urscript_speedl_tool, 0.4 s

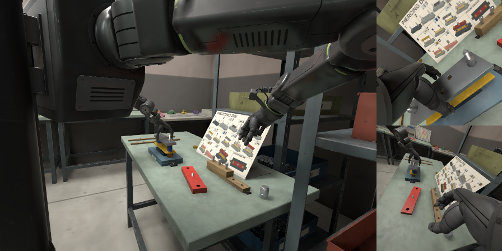R 187 142 565, -37 93 3, 9 0 100, 40, tips 12 13 105, 20 65 106, 5 66 106, -8 34 55, -17 33 50. L -127 259 1002, -1 100 -1, -88 -1 -47, 71, tips 13 3 104, 20 -81 106, 5 -81 105, -8 -34 52, -18 -33 46. Base. Camera 372, 1 18 98, 100 -4 0

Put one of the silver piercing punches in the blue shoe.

speedl(in_tool([0.000, 0.000, 0.000, 0.00, 0.00, 0.00]), a=5) # right
rq_move(128) # right
set_thumb([0.000, 0.000, 0.000]) # right
set_index([0.000, 0.000, 0.000]) # right
set_middle([0.000, 0.000, 0.000]) # right
set_ring([0.000, 0.000, 0.000]) # right
set_little([0.000, 0.000, 0.000]) # right
speedl(in_tool([0.000, 0.000, -0.004, 0.00, 0.00, 0.00]), a=5) # left
rq_move(39) # left
set_thumb([0.000, -0.004, -0.001]) # left
set_index([0.000, 0.000, 0.000]) # left
set_middle([0.000, 0.000, 0.000]) # left
set_ring([0.000, 0.003, 0.005]) # left
set_little([-0.001, 0.000, 0.008]) # left
set_base([0.000, 0.000, 0.000])
